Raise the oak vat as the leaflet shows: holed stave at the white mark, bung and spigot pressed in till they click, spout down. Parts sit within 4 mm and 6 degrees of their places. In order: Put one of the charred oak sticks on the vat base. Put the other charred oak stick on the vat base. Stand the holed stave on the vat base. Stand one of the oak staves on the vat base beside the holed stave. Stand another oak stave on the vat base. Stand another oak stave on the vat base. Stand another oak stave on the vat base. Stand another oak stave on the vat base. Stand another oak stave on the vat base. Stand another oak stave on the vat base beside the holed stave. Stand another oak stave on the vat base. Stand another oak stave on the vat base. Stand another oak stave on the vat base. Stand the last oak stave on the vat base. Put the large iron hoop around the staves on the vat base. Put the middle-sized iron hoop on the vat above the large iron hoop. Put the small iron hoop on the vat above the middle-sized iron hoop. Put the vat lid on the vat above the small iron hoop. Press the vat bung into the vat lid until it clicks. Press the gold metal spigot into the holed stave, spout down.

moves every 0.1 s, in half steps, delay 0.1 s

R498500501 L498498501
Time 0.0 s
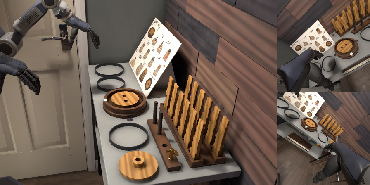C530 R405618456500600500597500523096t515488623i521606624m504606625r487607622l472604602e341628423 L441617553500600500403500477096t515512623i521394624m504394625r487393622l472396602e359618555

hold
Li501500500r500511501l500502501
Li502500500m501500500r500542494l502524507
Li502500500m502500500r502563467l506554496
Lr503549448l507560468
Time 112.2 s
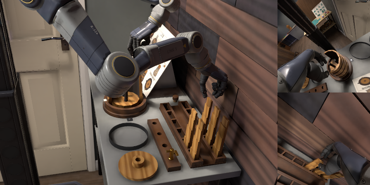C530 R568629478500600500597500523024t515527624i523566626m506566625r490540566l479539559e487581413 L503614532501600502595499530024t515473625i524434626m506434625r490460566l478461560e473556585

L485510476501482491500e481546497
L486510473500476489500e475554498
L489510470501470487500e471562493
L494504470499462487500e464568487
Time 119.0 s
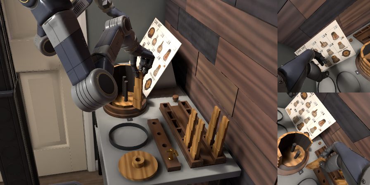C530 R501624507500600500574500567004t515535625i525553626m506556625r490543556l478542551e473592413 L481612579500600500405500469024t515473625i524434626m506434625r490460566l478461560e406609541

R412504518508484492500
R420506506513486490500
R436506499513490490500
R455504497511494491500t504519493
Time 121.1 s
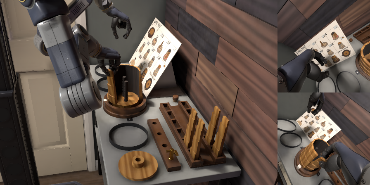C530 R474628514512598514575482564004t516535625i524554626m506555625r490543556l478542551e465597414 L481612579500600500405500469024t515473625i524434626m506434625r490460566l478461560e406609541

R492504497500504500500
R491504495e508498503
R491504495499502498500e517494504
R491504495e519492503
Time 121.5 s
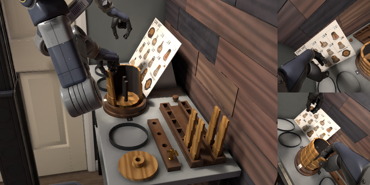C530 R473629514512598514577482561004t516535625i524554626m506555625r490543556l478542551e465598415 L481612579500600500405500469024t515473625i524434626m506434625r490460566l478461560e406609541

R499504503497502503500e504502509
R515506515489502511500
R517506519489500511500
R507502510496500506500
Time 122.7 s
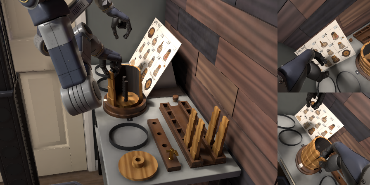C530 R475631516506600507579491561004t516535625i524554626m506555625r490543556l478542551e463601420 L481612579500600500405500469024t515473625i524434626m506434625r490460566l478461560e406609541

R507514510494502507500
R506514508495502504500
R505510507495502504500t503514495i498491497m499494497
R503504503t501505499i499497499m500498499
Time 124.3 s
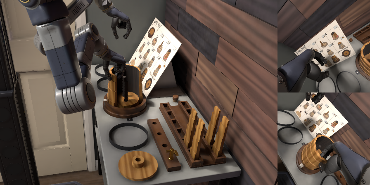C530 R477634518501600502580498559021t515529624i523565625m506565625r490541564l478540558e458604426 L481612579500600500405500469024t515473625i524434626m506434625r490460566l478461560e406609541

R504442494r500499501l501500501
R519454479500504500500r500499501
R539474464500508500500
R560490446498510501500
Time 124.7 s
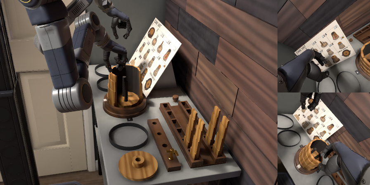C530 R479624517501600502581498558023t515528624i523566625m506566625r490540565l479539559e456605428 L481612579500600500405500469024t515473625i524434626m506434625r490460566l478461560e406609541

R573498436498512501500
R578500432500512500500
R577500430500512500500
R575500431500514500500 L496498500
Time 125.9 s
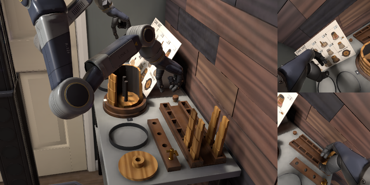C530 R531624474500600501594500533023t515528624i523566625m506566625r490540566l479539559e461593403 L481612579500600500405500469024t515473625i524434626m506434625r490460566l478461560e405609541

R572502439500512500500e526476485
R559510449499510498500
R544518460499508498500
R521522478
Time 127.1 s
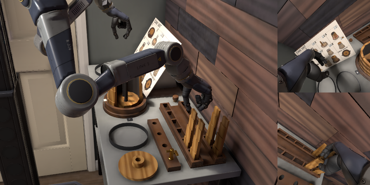C530 R550631457501600500597499522024t515528624i523566625m506566625r490540566l479539559e464590401 L481612579500600500405500469024t515473625i524434626m506434625r490460566l478461560e406609541

R497526503t500504500i500496500m500495500
R498518501t500504500i500496500m500495500
Rt500503500i500496500m500495500
Rt500503500i500496500m500495500
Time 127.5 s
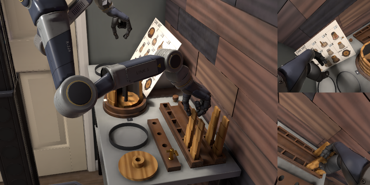C530 R550637458500600500597500523016t515531624i523562625m506562625r490540566l479539559e463591403 L481612579500600500405500469024t515473625i524434626m506434625r490460566l478461560e406609541

Rt500503500i500496500m500495500
Rt500503500i500495500m500495500
Rt500504500i500495500m500495500
Rt500499500i500495500m500500499
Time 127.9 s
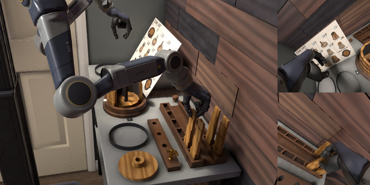C530 R550637458501600500597499523008t515534624i523557625m506556626r490540566l479539559e463591403 L481612579500600500405500469024t515473625i524434626m506434625r490460566l478461560e406609541

Rt500504499i500499499m500498498
Rt501511496i499497498m500495497r500500498l500500499
R498488501t502518494i499495497m499492497r500500497l500500497
R496472502t502518494i498493497m499492497r500500497e513486490
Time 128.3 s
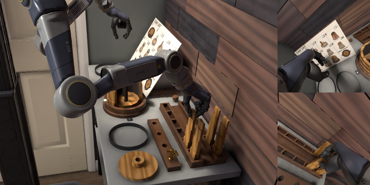C530 R550637458501600500597499522006t515534624i524556625m507555625r490540565l479539559e463591403 L481612579500600500405500469024t515473625i524434626m506434625r490460566l478461560e406609541

R494452502500498500500t502516494m499491496r500500497l501500498
R490440507501496502500i498492497r500500497l501501498
R474452522500488500500r500500497l501501498
R457474538498478501500m500492496r500500497l500500498
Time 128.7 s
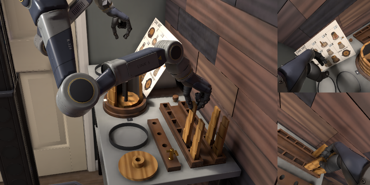C530 R550628458500600500597500524005t515535624i523556625m506555625r490540561l479540556e465588400 L481612578500600500405500469024t515473625i524434626m506434625r490460566l478461560e406609541

R443490550498468501500r500501497l500500498
R434496559500464500500e491498493
R430498560500464500500l500501498
R430498560501462502500r499501498
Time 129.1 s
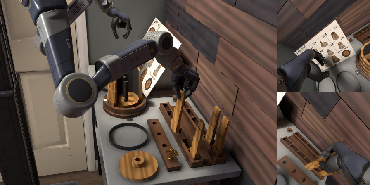C530 R538625469500600499590500544005t515535624i523556625m507555625r491541558l479540553e464588399 L481612579500600500405500469024t515473625i524434626m506434625r490460566l478461560e406609541

R430500560501462502500
R430500560500464500500
R430498560500464500500t501516494r500502499l500501499e512496502
R430498560501462502500e519494503
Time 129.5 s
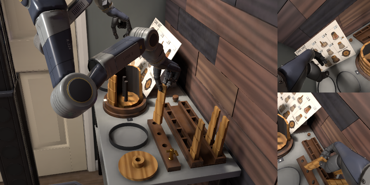C530 R523625482500600499573500568005t515535624i523556625m507555625r490542556l478541551e463588399 L481612579500600500405500469024t515473625i524434626m506434625r490460566l478461560e405609541

R430498560501462502500e523496508
R430500560500464500500e525498513
R430500560502464499500
R428500556503464501500
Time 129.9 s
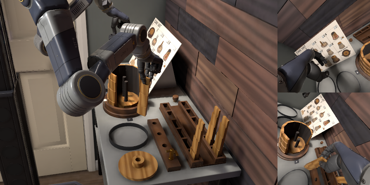C530 R508625495500600499551500586005t515535624i523556625m507555625r490543556l478542551e468587401 L481612579500600500405500469024t515473625i524434626m506434625r490460566l478461560e405609541

R430500545508464499500
R435504532514468496500
R446506516517474495500
R455504506518480497500
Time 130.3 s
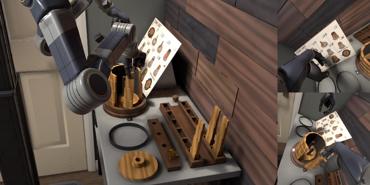C530 R493625506501600505527495596005t515535624i523556625m507555625r490543556l478542551e470588403 L481612579500600500405500469024t515473625i524434626m506434625r490460566l478461560e405609541

R468504501514486498500
R480504500508490499500
R489502500504494500500
R494500502
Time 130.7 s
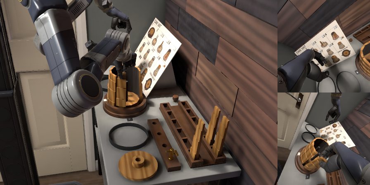C530 R486626507502599515514484598005t515535624i523556625m507555625r490543556l478542551e466586398 L481612578500600500405500469024t515473625i524434626m506434625r490460566l478461560e405609541

R496500502502498499500
Rt500516495i499493498
hold
hold
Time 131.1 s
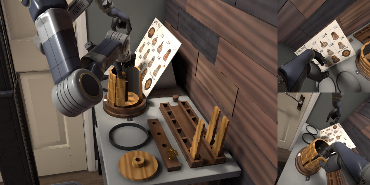C530 R485627507502598517513483598005t515535624i523556625m507555625r490543556l478542551e466585397 L481612579500600500405500469024t515473625i524434626m506434625r490460566l478461560e406609541

hold
hold
R497500499
hold
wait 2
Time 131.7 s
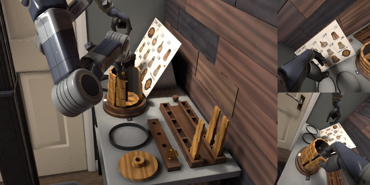C530 R485627507502599517513483598005t515535624i523555625m507555625r490543556l478542551e466585397 L481612579500600500405500469024t515473625i524434626m506434625r490460566l478461560e405609541

R492502506501508497500
R485504511503514497500
R484504509503514497500
R487506505501510497500
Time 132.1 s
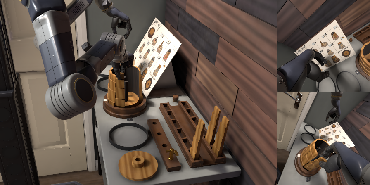C530 R484628508505598518519481596005t515535624i523555625m507555625r490543556l478542551e462588398 L481612579500600500405500469024t515473625i524434626m506434625r490460566l478461560e405609541

R492506501500506500500
R496504495500504500500
R495504493500504500500
R493504494
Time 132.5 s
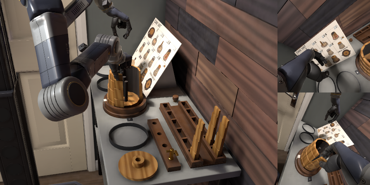C530 R483629508506598518524481595005t515535624i523555625m507555625r490543556l478542551e457591399 L481612579500600500405500469024t515473625i524434626m506434625r490460566l478461560e406609541

R493502494500502500500
R496502495
R501506513492502501500
R506508526483502505500
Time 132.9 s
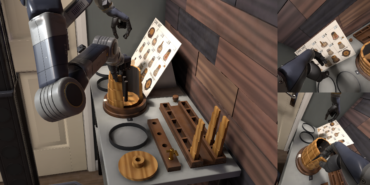C530 R482630507506598517525482595005t515535624i523555625m507555625r490543556l478542551e456590397 L481612579500600500405500469024t515473625i524434626m506434625r490460566l478461560e406609541

R502506521
hold
hold
hold
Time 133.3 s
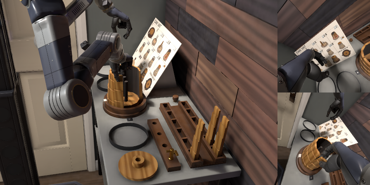C530 R483631511504599510526489596005t515535624i523555625m507555625r490543556l478542551e458595405 L481612579500600500405500469024t515473625i524434626m506434625r490460566l478461560e406609541

hold
hold
R500504504496500502500
R502508510494502500500
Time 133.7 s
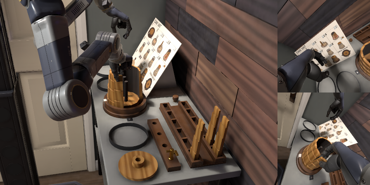C530 R483631510504599510526489596005t515535624i523555625m507555625r490543556l478542551e457595405 L481612579500600500405500469024t515473625i524434626m506434625r490460566l478461560e405609541

R501512513492502501500
R501514513490502502500
R499514513493502503500
R498510512494500502500t501512496i499495498m499494498
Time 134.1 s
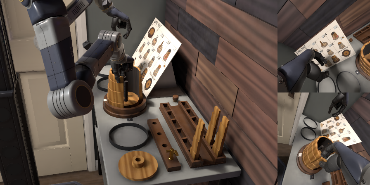C530 R483634513502600504528496596005t515535624i523555625m507555625r490543556l478542551e458599411 L481612579500600500405500469024t515473625i524434626m506434625r490460566l478461560e406609541

Rt500504499i500498499m500498499
Rt500499500i500501500m500501500
Rt500498500i500502500m500502500
Rt500497500i500503500m500503500
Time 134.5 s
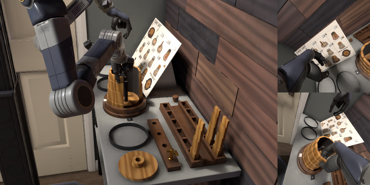C530 R483635514502600502527498596008t515534624i524557625m507556626r490543556l478542551e458600414 L481612579500600500405500469024t515473625i524434626m506434625r490460566l478461560e405609541

Rt500497500i500504500m500503500
Rt500498500i500504500m500505500r500499501l500499501
Rt501500500r500499502
Rt500498500i500504500m500505500r500498506l501498505
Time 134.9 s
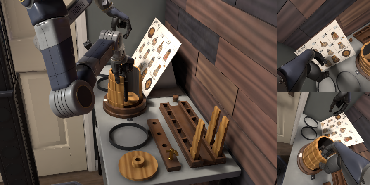C530 R483635514502600502527498596015t515531624i524561625m507561625r490543556l478542551e458600414 L481612579500600500405500469024t515473625i524434626m506434625r490460566l478461560e405609541

R497488499t500496500i500505500m500505500r500499504l501499503
R499474498r500497504l501499506
R499456498500502500500r500499505e500508515
R503444497l500499504
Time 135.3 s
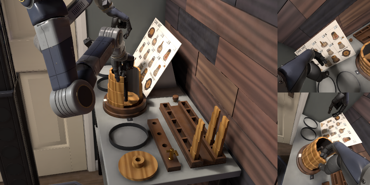C530 R484632514502600502528498596023t515527624i524566625m507566626r490540562l479540557e459600415 L481612579500600500405500469024t515473625i524434626m506434625r490460566l478461560e406609541

R519454488500508500500r500501503
R537472475500514500500
R560486462500522500500
R577496452500528500500
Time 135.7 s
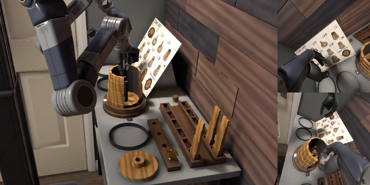C530 R490623510502600502535498594024t515527624i524566625m507566626r490540566l478539559e459601416 L481612579500600500405500469024t515473625i524434626m506434625r490460566l478461560e406609541

R584500447500530500500
R584500447500530500500
R585500449500530500500
R585502449498530501500
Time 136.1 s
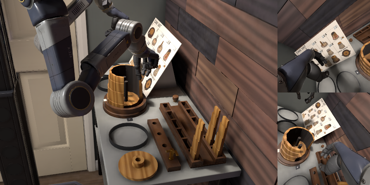C530 R509623499501600501556498583024t515527624i524566625m507566626r490540566l478539560e458600413 L481612579500600500405500469024t515473625i524434626m506434625r490460566l478461560e406609541

R585502449498530501500
R584500447500530500500
R584500447499530498500
R584500447499530498500
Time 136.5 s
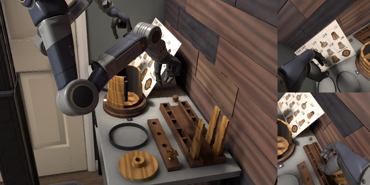C530 R528623487500600501573499568024t515527624i524566625m507566626r490540566l478539560e462598412 L481612579500600500405500469024t515473625i524434626m506434625r490460566l478461560e406609541

R583500450500530500500e532480493
R583500450500530500500e536478493
R584500447499530498500e536480498
R585500449499530498500e538478501
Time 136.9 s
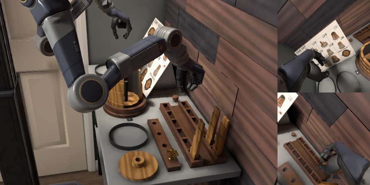C530 R548624476500600500587500549024t515527624i524566625m507566626r490540566l478539560e469594411 L481612579500600500405500469024t515473625i524434626m506434625r490460566l478461560e405609541

R583498450499530498500e541476504
R577500452500530500500e539476505
R562510461500524500500
R545518472499516498500
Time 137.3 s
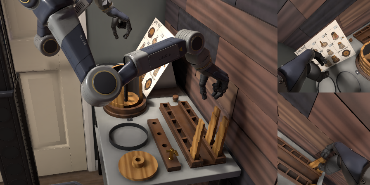C530 R566624465499600500596501529024t515527624i524566625m507566626r490540566l478539560e478589412 L481612579500600500405500469024t515473625i524434626m506434625r490460566l478461560e406609541

R522522486499510498500
R507522495
R497514499
R496504500
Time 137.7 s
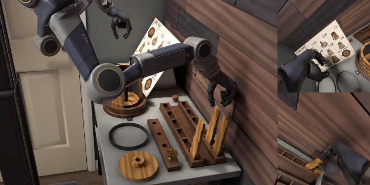C530 R571629462500600500597500523024t515527624i524566625m507566626r490540566l478539560e480588413 L481612579500600500405500469024t515473625i524434626m506434625r490460566l478461560e405609541

hold
hold
R498506501
R498514501
